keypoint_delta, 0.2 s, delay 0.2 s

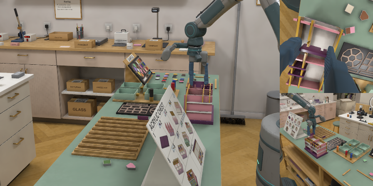R 249 473 1663, -1 100 0, -98 -1 19, 51. Base. Camera 1522, 0 30 95, 100 1 0

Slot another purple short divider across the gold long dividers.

R543516526494500502512501499 B500500500
